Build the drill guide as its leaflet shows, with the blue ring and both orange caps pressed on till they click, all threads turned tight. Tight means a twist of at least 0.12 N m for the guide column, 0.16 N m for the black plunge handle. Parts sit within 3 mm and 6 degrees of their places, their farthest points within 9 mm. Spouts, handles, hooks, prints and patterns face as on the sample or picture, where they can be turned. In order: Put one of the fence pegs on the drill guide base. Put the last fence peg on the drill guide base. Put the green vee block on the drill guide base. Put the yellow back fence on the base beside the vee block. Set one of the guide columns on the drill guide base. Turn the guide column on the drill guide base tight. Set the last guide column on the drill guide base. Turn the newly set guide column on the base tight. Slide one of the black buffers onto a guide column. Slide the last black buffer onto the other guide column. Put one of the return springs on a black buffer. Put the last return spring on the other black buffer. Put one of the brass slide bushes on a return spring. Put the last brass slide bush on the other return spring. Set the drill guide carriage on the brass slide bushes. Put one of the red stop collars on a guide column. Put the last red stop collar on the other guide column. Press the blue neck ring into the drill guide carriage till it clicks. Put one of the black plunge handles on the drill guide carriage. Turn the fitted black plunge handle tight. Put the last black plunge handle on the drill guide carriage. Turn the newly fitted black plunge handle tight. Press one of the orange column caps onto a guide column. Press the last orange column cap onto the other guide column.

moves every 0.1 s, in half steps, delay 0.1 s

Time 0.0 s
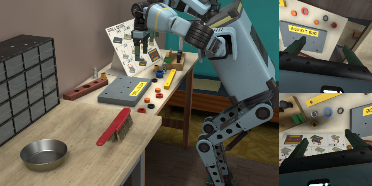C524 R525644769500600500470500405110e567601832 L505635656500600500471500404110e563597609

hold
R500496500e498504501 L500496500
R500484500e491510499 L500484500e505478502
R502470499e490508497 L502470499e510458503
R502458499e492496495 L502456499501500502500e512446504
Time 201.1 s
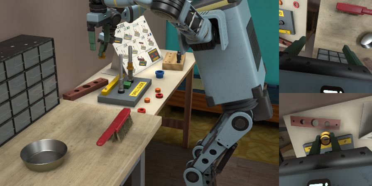C524 R454651714470595509528500596027e533581750 L465602588501600500466500406110e526552543

R558446423500468500500e513452501
R558446423499468498500e511458495
R560446422499468498500e510462493
R559452425500468500500e506468489
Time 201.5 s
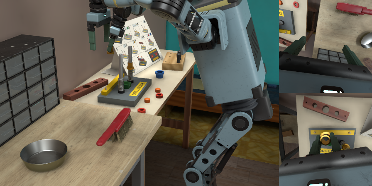C524 R466639697469595501504500600027e536571750 L465601588500600500466500406110e526552542

R552474432500474500500e503478486
R542494445500482500500
R524502470
R508504492499498498500
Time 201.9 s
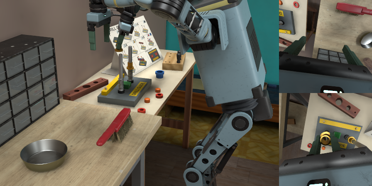C524 R478632682469595495484500599027e537566747 L465601588500600500466500406110e526552543

R498500501
hold
R502500499500500500496
R502510499500500500509
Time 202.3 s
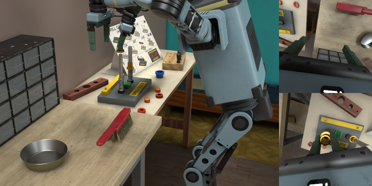C524 R478633682470595495484500599027e537566747 L465602588501600500466500406110e526552543

R500518500
R500522500
R500524500501500502500
R500532500
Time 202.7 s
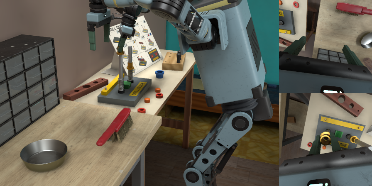C524 R478636682470595495484500599027e536568747 L465602588501600500466500406110e526552543

R500540500
R500544500500500504500
R500542500500500511500e497512503
R496536502498500520500e501506508
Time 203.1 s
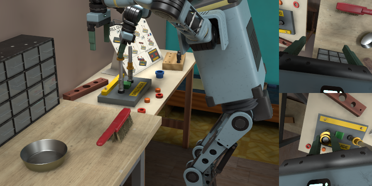C524 R478644682468595495484500599027e535572747 L465602588500600500466500406110e526552543

R496530502495500530500e505500511
R496526502494500533500
R498530501494500531500
R498534501496500521500
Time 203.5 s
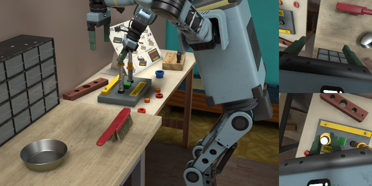C524 R478651682450586493484499599028e536573749 L465601588500600500466500406110e526552542

R498540501498500512500
R498552501
R498556501
R498544501
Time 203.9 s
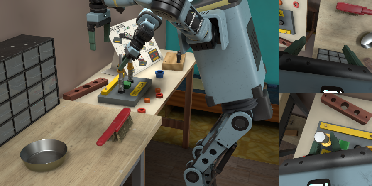C524 R478660681442581491484500599027e534580750 L465602588500600500466500406110e526552542

R499530503
R498514501
hold
hold
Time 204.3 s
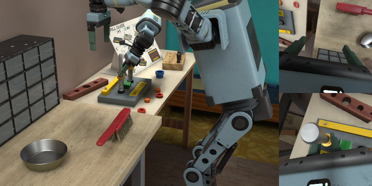C524 R478667681442581491484500599028e533585750 L465601588500600500466500406110e526552542

R499502503502500499511
hold
R500502500500500500500
hold
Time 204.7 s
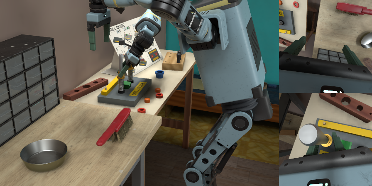C524 R478667682442581491484499599038e533585750 L465602588501600500466500406110e526552542

R509488501
R523468503
R535448500
R543432495
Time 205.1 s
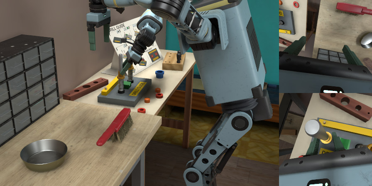C524 R481663682442581491484500599038e534583751 L465602588501600500466500406110e526552542

R553426486e517440504
R560426479e517436495
R554422479e519438494
R535410485
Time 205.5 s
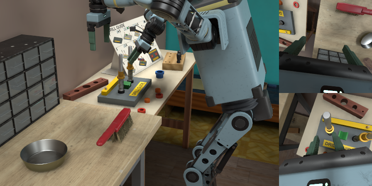C524 R493647679441581491484499599038e537571752 L465601588500600500466500406110e526552543

R504414498
R462412514
R442430522
R440448523
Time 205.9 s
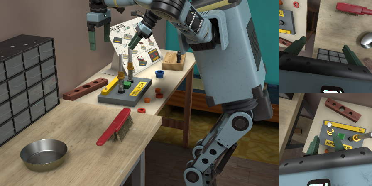C524 R489627680442581491484499599038e544559754 L465601588500600500466500406110e526552543

R459468515
R479484507
hold
hold
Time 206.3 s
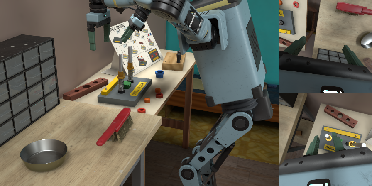C524 R483623683442581491484499599038e545558755 L465602588501600500466500406110e526552543

hold
B501501505
B505504518
B509508536
B512511552
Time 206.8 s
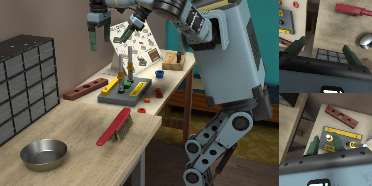C524 R482623680442581490482499598038e542558754 L466601585500600500468500405110e528552541

B514512560
B514512560
B512510551
B509507537
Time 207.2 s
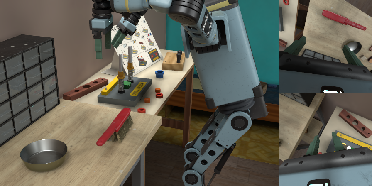C524 R472623657444581481466499594038e519558740 L472602560500600500484501401110e541552527

R502500502 B504503518
hold
hold
hold
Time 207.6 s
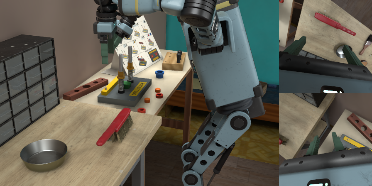C524 R469623647446581477460499591038e511559733 L476602551500600501491501400110e547552523

hold
hold
R487514522501522496500
R475528548502544490500
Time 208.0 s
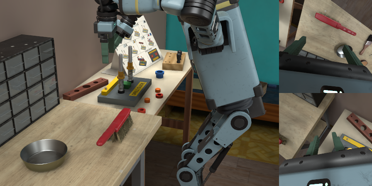C524 R470623647446581477460499592038e511559734 L477602551500600500491500400110e547552523

R466542560502558486500
R465550562502564484500
R467556562500566484500e485524482
R468558559498566484507e486526486
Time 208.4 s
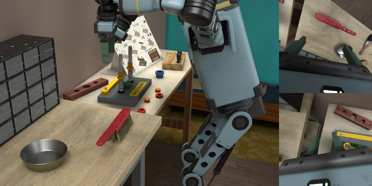C524 R462633661451587502504500600038e508563730 L477602551500600500491500400110e547552523

R470558559496566484500e484532488
R472558557494564487513
R472558555494564487500
R472556555492566487514
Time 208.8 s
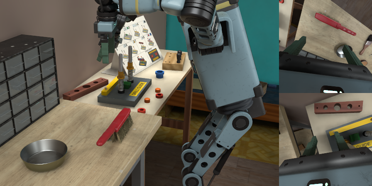C524 R457644672464592518545500589059e505569729 L477602551500600500491500400110e547553523

R471558553488566488500
R469560553486566490507e491546505
R469558551487564492500
R471556547485564494500
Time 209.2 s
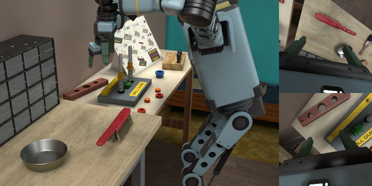C524 R450658685486596524586500551079e502582729 L477601551500600500491500400110e547552523

R473562548485564496500
R469558549486564498500
R467556547484564498500
R466558545482566501500e501546508
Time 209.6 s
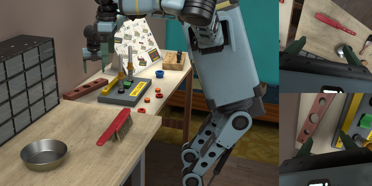C524 R444671695499599517600500505079e501594732 L477602551500600500491500400110e547552523

R466558545484564504500
R466558545485564506500
R468556541487560506500
R473548536489552506500
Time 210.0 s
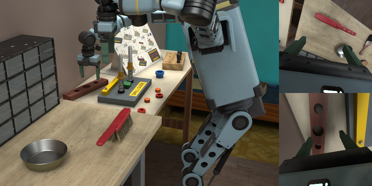C524 R436683705502600504591500458079e502605732 L477602551500600500491500400110e547552523

R483528519493530505500
hold
hold
hold
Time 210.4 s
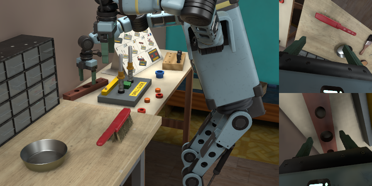C524 R433689708500600500581500442079e502608732 L477601551500600500491500400110e547552523

hold
hold
R500500502
hold
hold
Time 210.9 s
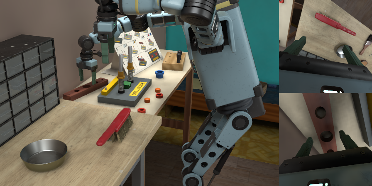C524 R433689709500600500581500442079e502608733 L477602551500600500491500400110e547552523

hold
R502522502
R504544501
R504552501
R500542500
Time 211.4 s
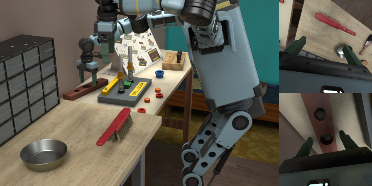C524 R434695709500600500581500442079e503613731 L477602551500600500491500400110e547552523

R500524500
hold
hold
R500500500500500500460
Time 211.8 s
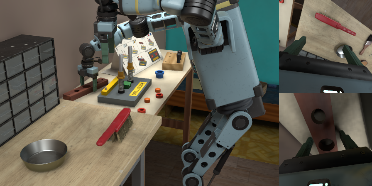C524 R434699709500600500581500442079e503615729 L477602551500600500491500400110e547552523

R500502500500500500460
R500502500500500500460
R500500500500500500460
R500498500500500500490
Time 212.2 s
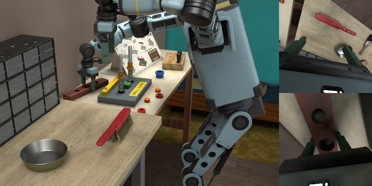C524 R434699709500600500581500442057e503615729 L477602551500600500491500400110e547552523

R500498500500500500490
R500498500500500500490
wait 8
R500472500e495474509
R500442500500498500500e495454523
R498412500500494500500e497440533
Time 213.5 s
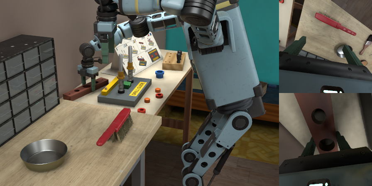C524 R434698709500600500581500442057e503613730 L477602551501600500491500400110e547552523

R502400500500490498500e501436534
R504388499500490500500e503430534
R506388499500492500500e507432531
R512390498500492500500e508436529
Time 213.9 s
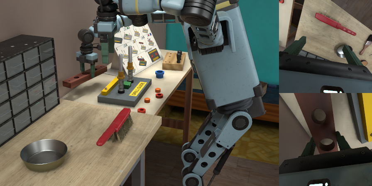C524 R434674709500600501585500448057e503596738 L477601551500600500491500400110e547552523

R518394497500490498500e512438527
R522390497498490500500e516434528
R532398495498490500500e521438531
R546404495500490500500e526440537
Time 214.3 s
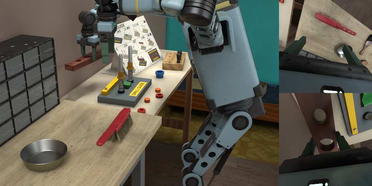C524 R438654708500600500588500453057e505586743 L477602551500600500491500400110e547552523

R562414495500490500500e531444544
R578430493500492500500e538450551
R589446489500492498500e540460551
R600466489500490498500e542472554
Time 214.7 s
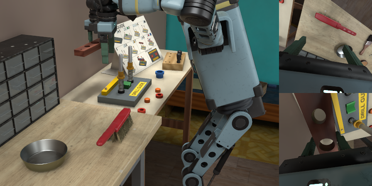C524 R450636707500600500591501459057e512574753 L477602551501600500491500400110e547552523

R603482489500490498500e540482553
R605496489500490500500e539486547
R603504489500492500500e538488541 Le500494502
R590514491498492498500e529494530
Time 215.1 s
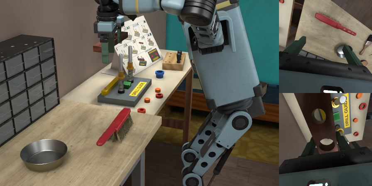C524 R472631705500600501594501466057e521569764 L477601551500600500491500400110e547552523

R568524492497494496500
R536514495500496498500
R512506498
R500502498500500500500
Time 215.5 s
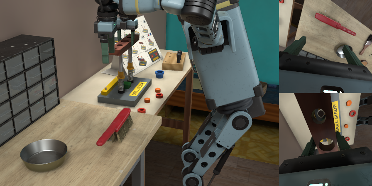C524 R487634703500600500596500471057e525568769 L477602551500600500491500400110e547552523

R500500498
R500498500
hold
hold
R498508500498500500500
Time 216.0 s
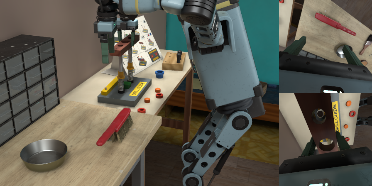C524 R487634703500600500596500471057e525568769 L477602551500600500491500400110e547552523

R498520500
R500528502
R500530502
R500540500
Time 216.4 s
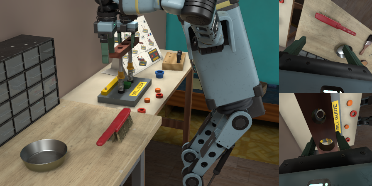C524 R487638703500600500596500471057e525571769 L477602551500600500491500400110e547552523

R500550500
R500558500e490522497
R500558500e489520496
R502556498
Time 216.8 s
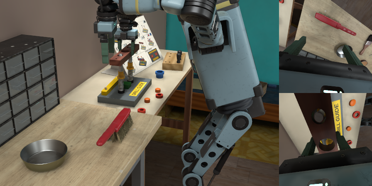C524 R487651703500600499596500471057e522577769 L477602551501600500491500400110e547552523

R500548498
R500528500
R500508500
hold
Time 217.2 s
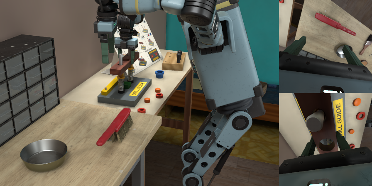C524 R487659703500600499596499471057e521580768 L477602551500600500491500400110e547552523

hold
R500502500
R500506500
R500510500
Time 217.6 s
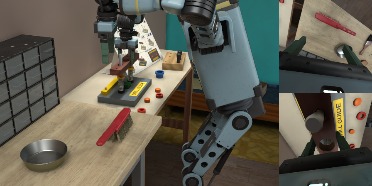C524 R487660703500600499596500471057e521580768 L477602551500600500491500400110e547552523

R500510500
hold
hold
hold
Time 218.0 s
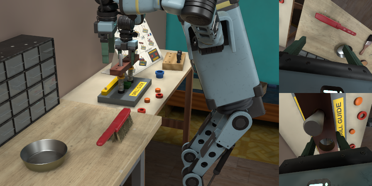C524 R487661703500600498596500471057e521581769 L477602551500600500491500400110e547552523

R502502500
R502500502
R500500502
R498500500502498498500
hold
R500500498502498500500
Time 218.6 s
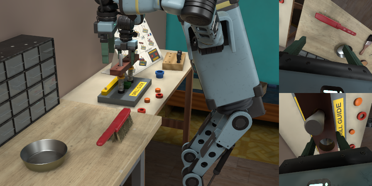C524 R487661703501600498596499471057e521581769 L477602551500600500491500400110e547552523

R502500498
R502500498502500500500
R504500499502502500500
R504500501
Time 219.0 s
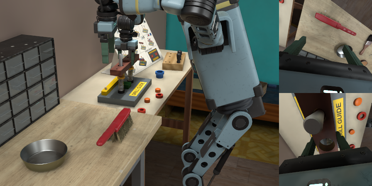C524 R487661703500600499596499471057e520581768 L477602551500600500491500400110e547552523

R503500504
R501500504
R499500504500498500500
R496500503
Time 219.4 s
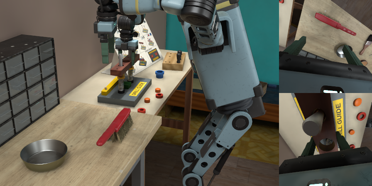C524 R487661703500600499596500471057e521581769 L477602551500600500491500400110e547552523

R496500501
R496500499
R497500496502502500500
R499498494
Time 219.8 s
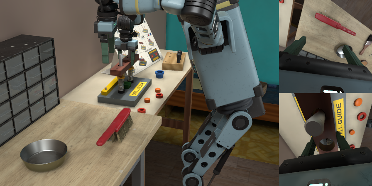C524 R487661703500600499596499471057e520582768 L477601551500600500491500400110e547552523

hold
R502498498
R504498499498498500500
R504498501
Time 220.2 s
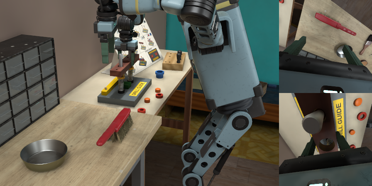C524 R487661703500600500596500471057e520581768 L477602551500600500491500400110e547552523

R500500502
R498502500
hold
hold
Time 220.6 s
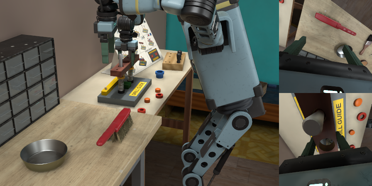C524 R487661703501600499596499472057e520582768 L477602551500600500491500400110e547552523

hold
R500510500
R500524500e495506497
R500528500
R500522500
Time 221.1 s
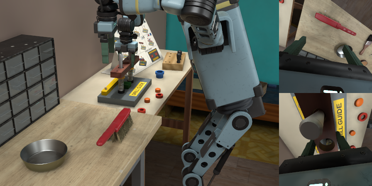C524 R487664703501600499596499472057e520583768 L477602551500600500491500400110e547552523

R500510500
R500502500
hold
hold
hold
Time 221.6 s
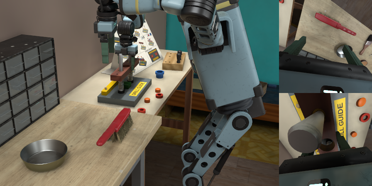C524 R487667703501600500596499472057e519584767 L477602551500600500491500400110e547552523

R500500500
hold
R500502500
hold
R500502500498502500500
hold
R500502500498500500511
